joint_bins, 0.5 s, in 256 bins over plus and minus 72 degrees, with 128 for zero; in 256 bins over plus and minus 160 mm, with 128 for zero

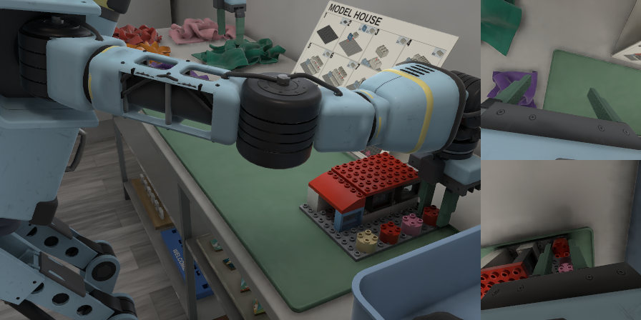R joints 107 54 -82 56 86 -86 1, 591 -518 31, 0 1 -100, 2 -100 0, 30. L joints 135 40 -103 87 104 -89 46, 563 242 163, 0 0 -100, 0 -100 0, 110. Torso joints 402. Base. Camera 21 -935 490, 38 78 -50, 90 -44 0

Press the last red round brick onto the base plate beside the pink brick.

128 128 128 128 128 128 128 1 128 128 128 128 128 128 128 255 128 128 128 128
